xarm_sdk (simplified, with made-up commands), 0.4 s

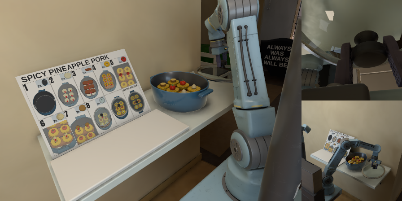R 412 -325 121, -18 1 -98, 1 -100 -1, 39. Camera -124 479 432, 73 -50 -46, -61 -79 -11
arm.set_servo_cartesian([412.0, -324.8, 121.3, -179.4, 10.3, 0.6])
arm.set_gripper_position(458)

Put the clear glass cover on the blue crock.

arm.set_servo_cartesian([422.9, -271.0, 178.9, -179.7, 10.2, 0.5])
arm.set_gripper_position(0)
